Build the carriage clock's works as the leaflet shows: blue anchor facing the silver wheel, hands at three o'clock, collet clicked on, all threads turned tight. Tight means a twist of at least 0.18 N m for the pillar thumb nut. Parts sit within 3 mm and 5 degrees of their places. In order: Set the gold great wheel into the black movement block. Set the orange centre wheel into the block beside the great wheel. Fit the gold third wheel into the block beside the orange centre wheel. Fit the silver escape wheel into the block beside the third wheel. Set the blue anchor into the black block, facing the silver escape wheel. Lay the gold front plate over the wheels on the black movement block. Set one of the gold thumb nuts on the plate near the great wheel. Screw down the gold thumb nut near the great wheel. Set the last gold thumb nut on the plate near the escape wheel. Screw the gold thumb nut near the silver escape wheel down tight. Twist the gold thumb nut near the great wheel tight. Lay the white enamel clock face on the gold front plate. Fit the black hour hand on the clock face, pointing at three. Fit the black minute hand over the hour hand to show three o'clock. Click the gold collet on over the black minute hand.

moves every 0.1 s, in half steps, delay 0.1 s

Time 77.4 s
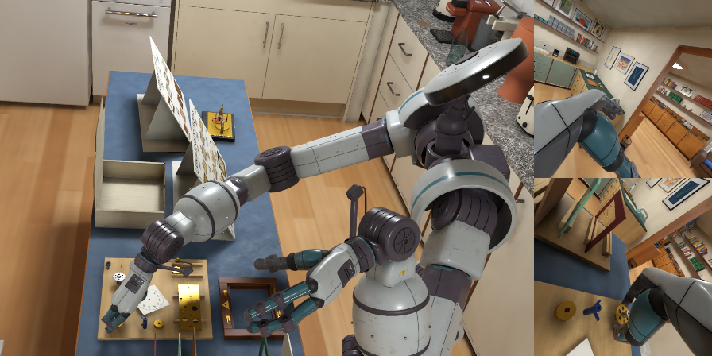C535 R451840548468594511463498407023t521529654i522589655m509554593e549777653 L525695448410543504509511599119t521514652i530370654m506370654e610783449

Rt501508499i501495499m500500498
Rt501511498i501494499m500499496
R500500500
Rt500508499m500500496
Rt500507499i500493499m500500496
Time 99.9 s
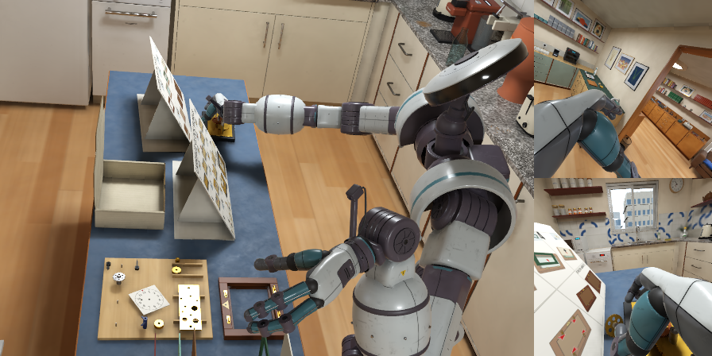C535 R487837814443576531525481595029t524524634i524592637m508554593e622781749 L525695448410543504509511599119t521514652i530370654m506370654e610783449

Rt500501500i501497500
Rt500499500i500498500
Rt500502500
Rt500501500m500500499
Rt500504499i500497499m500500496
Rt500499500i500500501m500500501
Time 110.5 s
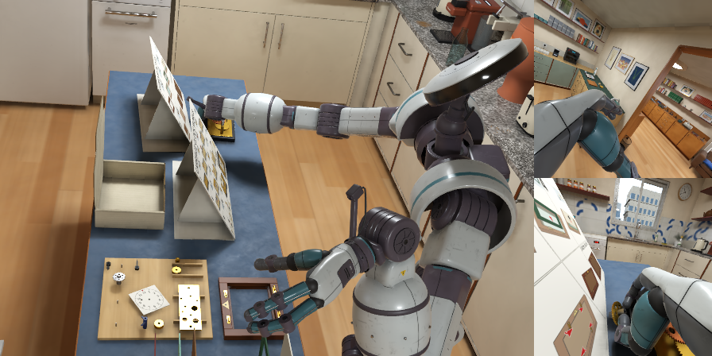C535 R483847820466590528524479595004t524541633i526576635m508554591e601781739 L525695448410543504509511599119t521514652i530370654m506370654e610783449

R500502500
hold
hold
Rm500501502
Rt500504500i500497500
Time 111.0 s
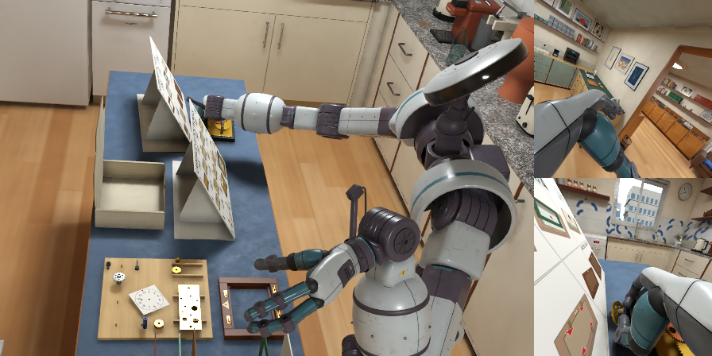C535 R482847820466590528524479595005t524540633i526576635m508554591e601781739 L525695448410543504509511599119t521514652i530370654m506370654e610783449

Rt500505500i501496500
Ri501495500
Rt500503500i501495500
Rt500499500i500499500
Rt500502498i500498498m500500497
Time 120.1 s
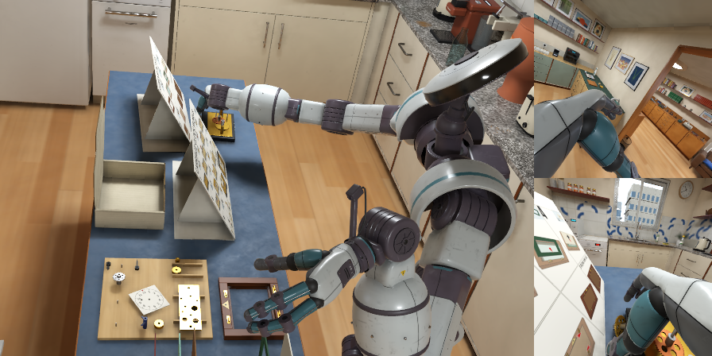C535 R483836821462589527524481595056t522503653i521604654m509554593e605778743 L525695448410543504509511599119t521514652i530370654m506370654e610783449

Rt500510500i500495500
R502500499499498503500t500511500i500495500
R503502498498498504500t500511500i500496500
R503502498t500499500i500499500
R503500498499500503500t500502500i501495500m500500499
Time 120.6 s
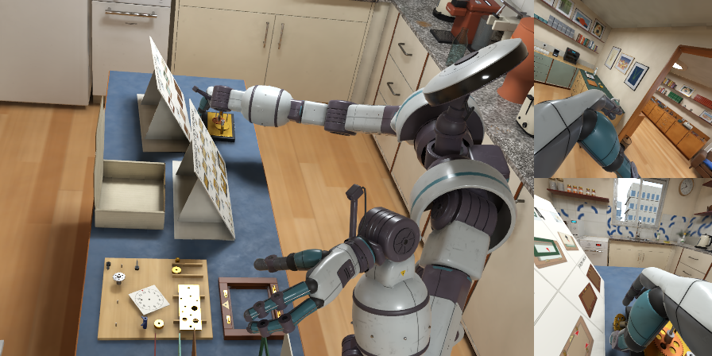C535 R483837820459588526524483596036t522518653i521594655m509554593e608779744 L525695448410543504509511599119t521514652i530370654m506370654e610783449

R503502498499498503500t499500500i500499500m500501500
R504502500499498503500t500505500
R503500501500500504500t500505500m500500501
R503500498500500504500t500501500
R503502498499498503500t500503500i500496500m500500499
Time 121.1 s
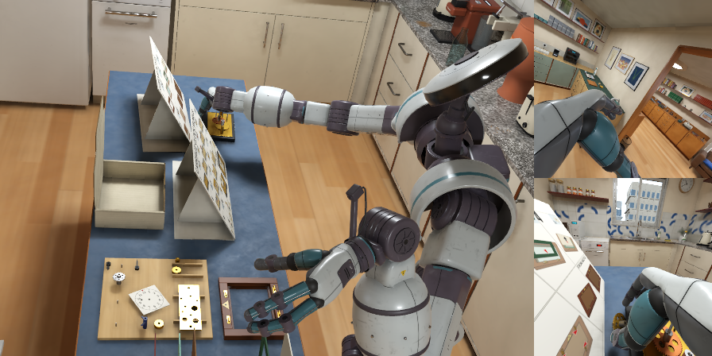C535 R484837819456586525524484596033t521521653i522593655m509554593e611780745 L525695448410543504509511599119t521514652i530370654m506370654e610783449

R504502500498498504500t500501500i500499500m499500500
R503502498t500502500i500499500
R505502497499500503500t500502500i500502500m500500501
hold
R502502499
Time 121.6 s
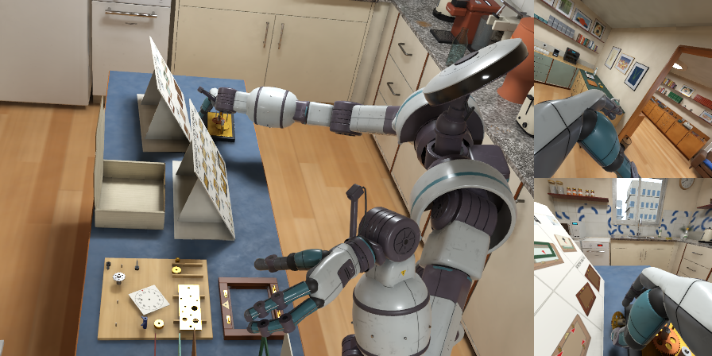C535 R485837819454585524523485596031t521522653i522592655m508554593e613780746 L525695448410543504509511599119t521514652i530370654m506370654e610783449

hold
hold
R496508500
R490516499499500498500
R490518499
R493514500
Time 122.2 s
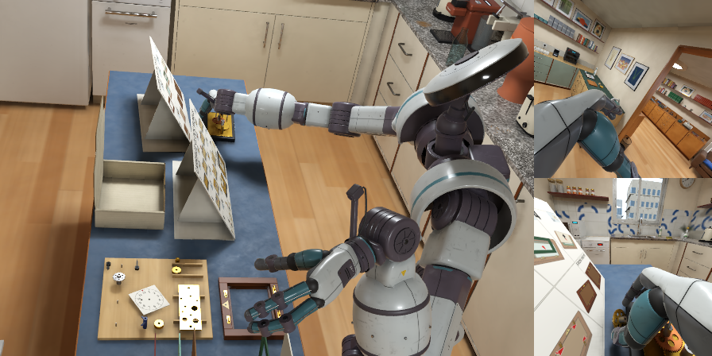C535 R484840819455586524523486596030t521523653i522593655m509554593e612781745 L525695448410543504509511599119t521514652i530370654m506370654e610783449

R495510503
R495510503
R495510503
R496510500
hold
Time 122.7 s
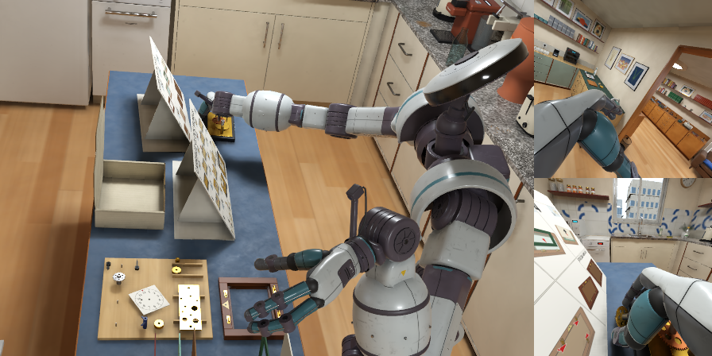C535 R483842819455586524523486596030t521523653i522593655m509554593e609782743 L525695448410543504509511599119t521514652i530370654m506370654e610783449

hold
R501500502
hold
Rt500502500i500498500
R501502502t500503500i500497500m500500499
R502502503t500507499i500494499m500500496
Rt500501500i500499500m499500500
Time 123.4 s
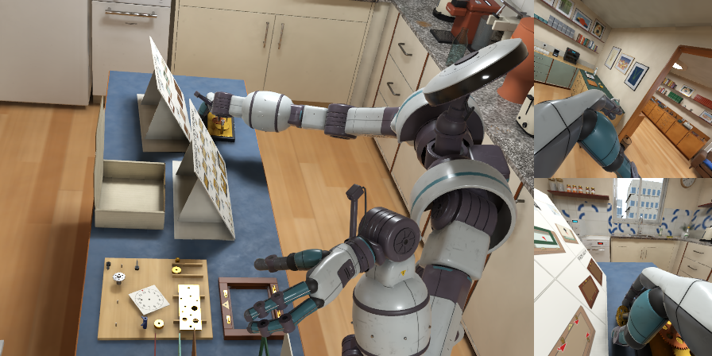C535 R482843820455586524523485596027t521525653i522591655m509554593e608782742 L525695448410543504509511599119t521514652i530370654m506370654e610783449

Ri500501500m500500501
hold
hold
R502500499497500499500t500504500i500497500
Rt500505500i500496500
Rt500505500
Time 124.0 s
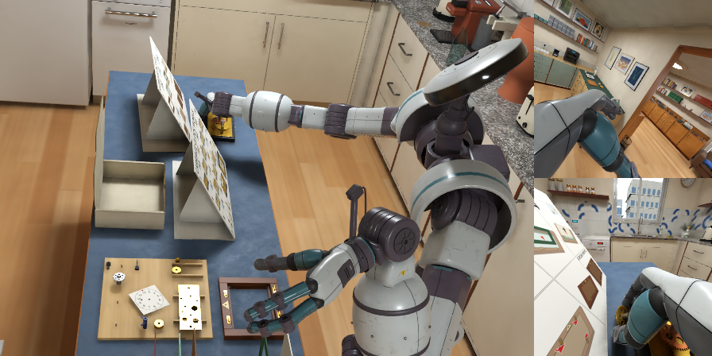C535 R483843820455586523523486596025t521527653i522590654m509554592e608782742 L525695448410543504509511599119t521514652i530370654m506370654e610783449

R501500502500498500500t500500499i500496500
Rt500503499i500498499
Rt500506499i500495499m500500496
hold
Rm500500496
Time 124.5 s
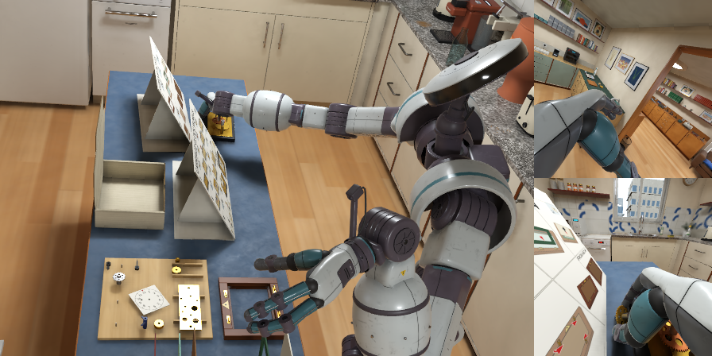C535 R483843820455586523522487597021t521529653i522587654m509554592e609782743 L525695448410543504509511599119t521514652i530370654m506370654e610783449

Rt500504499m500500496
Rt500502500i500498500m500500496
Rm500500496
R499496498m500500499
R497490499
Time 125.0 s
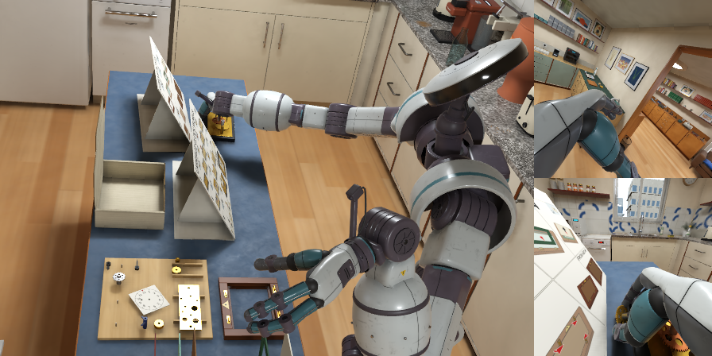C535 R483843820455586523522487597021t522530653i522587655m509555585e609782743 L525695448410543504509511599119t521514652i530370654m506370654e610783449

R497480499t500504499i501496499
R500472500t500504499
R503470501
R503472501i500499500e508486512
Rt500502500i500499500e504488509
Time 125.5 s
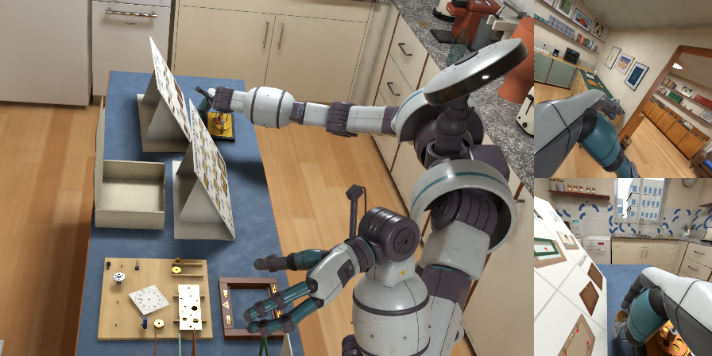C535 R483838820455586523522486597016t522533653i523584654m509555585e610780744 L525695448410543504509511599119t521514652i530370654m506370654e610783449

R500492500t500500501i500501501m500500508
Rt500502501i500499501
Rt500503501i500498501
Rt500505500i500496500
Rt499505500i500495500
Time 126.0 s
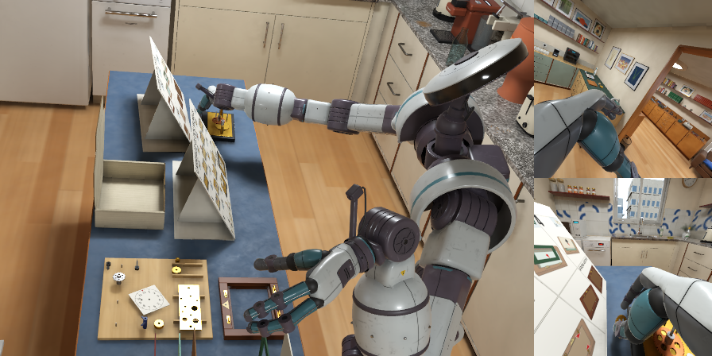C535 R483836820455586523522486597013t522535654i523583655m509554592e611779745 L525695448410543504509511599119t521514652i530370654m506370654e610783449

Rt499505500i500495500
Rt500505500i501495500
Rt500505500i501495500
Rt500505500i501495500
Rt500505500i500495500
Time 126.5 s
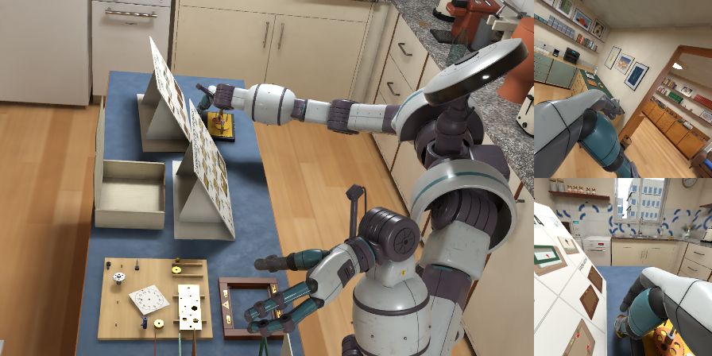C535 R483836820455586523522487597002t521543654i524576655m509555593e611779745 L525695448410543504509511599119t521514652i530370654m506370654e610783449

Rt500505500i500495500
Rt500505500i500495500
Rt500494500i500503500
Rt500489500i499508500
Rt500486500i499512500
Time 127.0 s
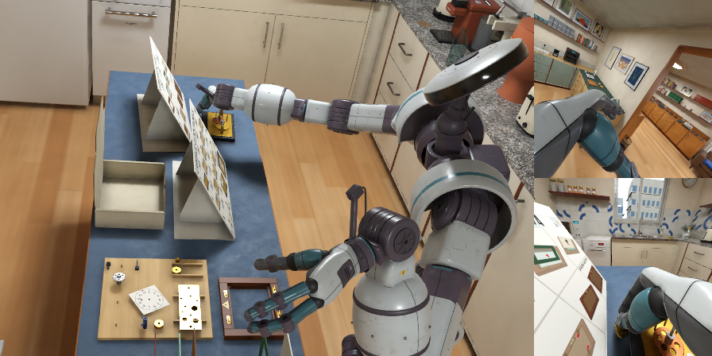C535 R483836820455586523522487597000t521549654i524570655m509555593e611779745 L525695448410543504509511599119t521514652i530370654m506370654e610783449

Rt500487500i499512500
Rt500488500i499511500
Rt500488500i498511500
Rt500491500i498509500
hold
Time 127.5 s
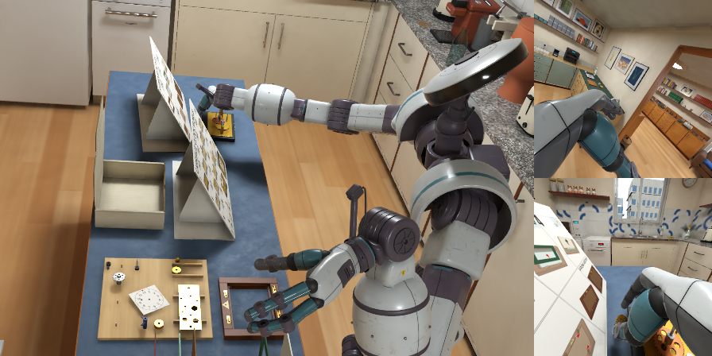C535 R483836820455586523522487597022t521528654i523588655m509555593e611779745 L525695448410543504509511599119t521514652i530370654m506370654e610783449

hold
hold
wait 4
R500502500
R500506500
R500510500501498497500
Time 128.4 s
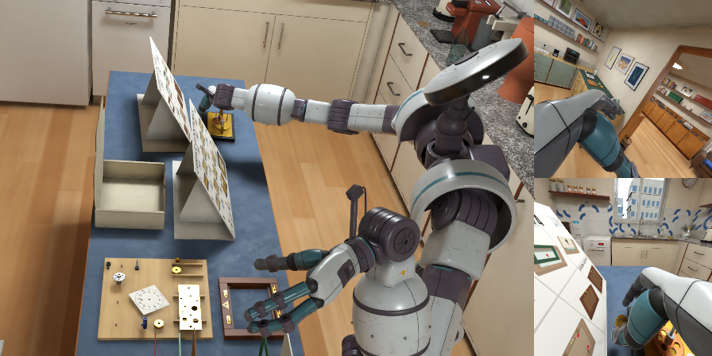C535 R483836820455586523522487597030t521523654i521593655m509555593e611779745 L525695448410543504509511599119t521514652i530370654m506370654e610783449

R502512499
R502512499
R501512502
R501512502
R500512500501498497500
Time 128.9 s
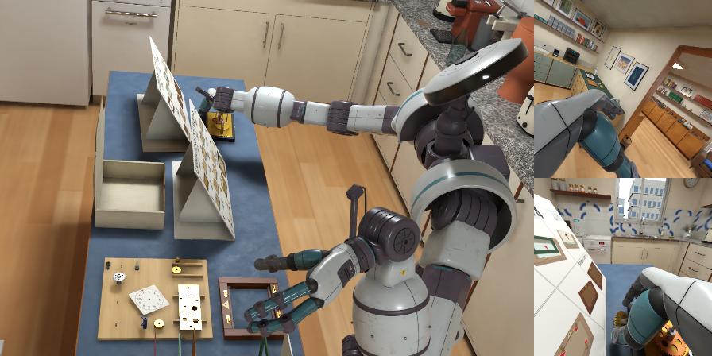C535 R483839820455587522521486597030t521523654i521593655m509555593e610780745 L525695448410543504509511599119t521514652i530370654m506370654e610783449

R500512500
R500512500
R500510500
R500510500
R498510501
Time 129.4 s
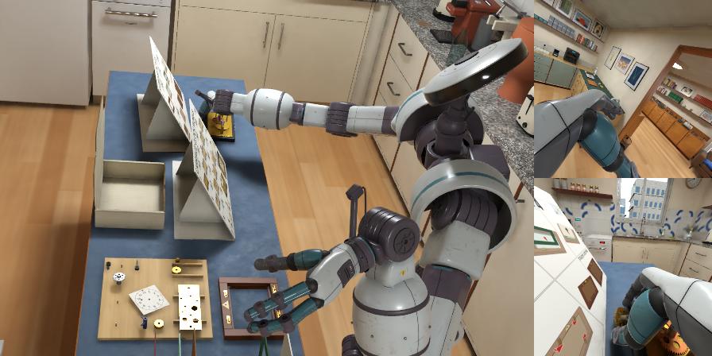C535 R483842820456587522520486597030t521523654i521593655m509555593e609780744 L525695448410543504509511599119t521514652i530370654m506370654e610783449

R500512500i500500499
R500510500
R500500500
hold
R501500502t500499499
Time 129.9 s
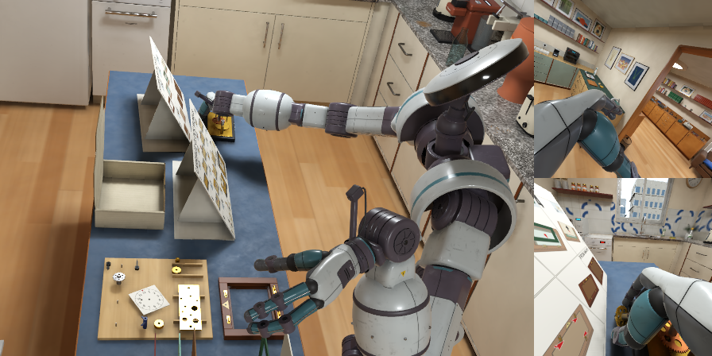C535 R483843820456587522520486597030t522523654i522593654m509555593e609781743 L525696448410543504509511599119t521514652i530370654m506370654e610783449

hold
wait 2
Rt500501501
R502500499506496498500
R502502499512492497500t500504500i500497500m500500499
R502504499512490497500t500509499i501492500m500499496
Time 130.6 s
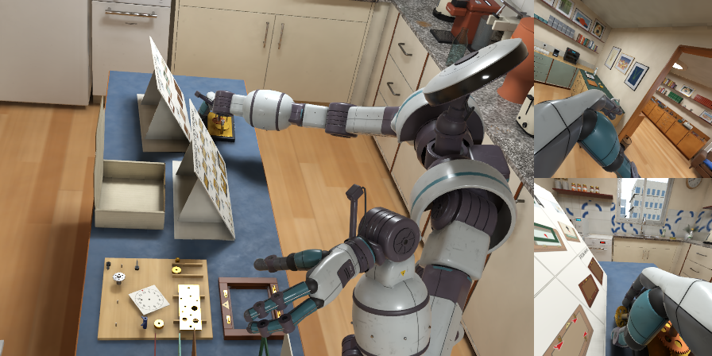C535 R483843820456587523519484597030t522523653i522592654m509555593e609781743 L525695448410543504509511599119t521514652i530370654m506370654e610783449

R500508500508492497500t500511498i501490499
R498500501498502501500t499499500i500502500m500500502
Rt497496501i499504501m500500503
Rt497495501i499505501
Rt499498500i500501500
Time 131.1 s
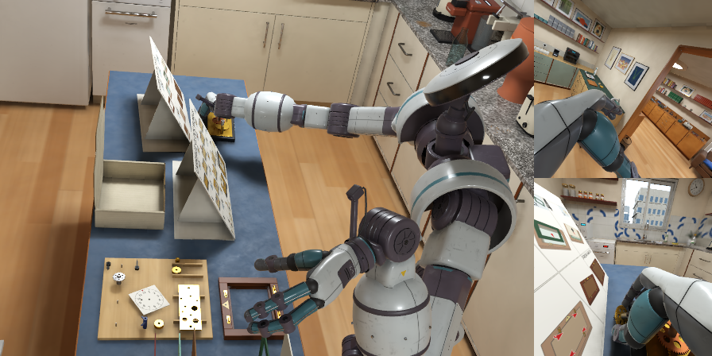C535 R483843820456586525516480597025t522527653i522590654m509554592e610781744 L525695448410543504509511599119t521514652i530370654m506370654e610783449

Rt499498500m500501501
Rt499498500
R499500498502500499500t500501500
R498500497503500498500t500505500i500496500m500500499
R497500495504500500500t500509499i500492499m500499496
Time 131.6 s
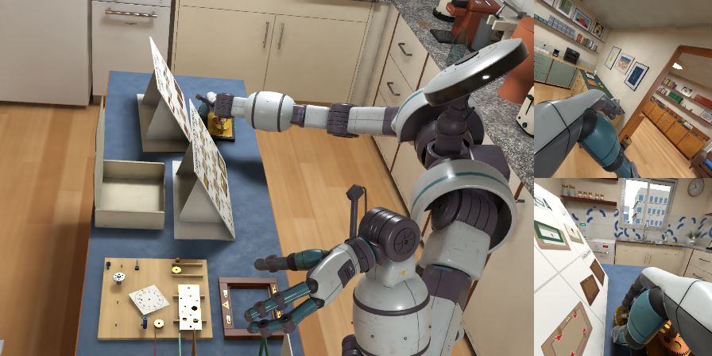C535 R483843820456586525516480597027t522526653i522591654m509555593e610781744 L525695448410543504509511599119t521514652i530370654m506370654e610783449

R498502497t500499500i500499500m499500500
Ri500502500
Rt500495500m500500502
hold
R500502500t499497500
